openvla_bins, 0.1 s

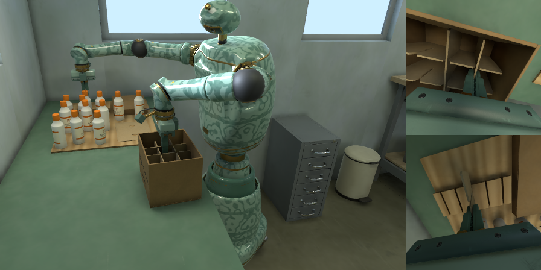R -606 -217 1595, -3 90 43, 96 -9 26, 2. L -132 50 1065, -4 90 43, -32 -42 85, 2. Base. Camera 617, 4 -90 -43

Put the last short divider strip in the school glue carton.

128 128 128 128 128 128 0 128 128 128 128 128 128 37 128 128 128
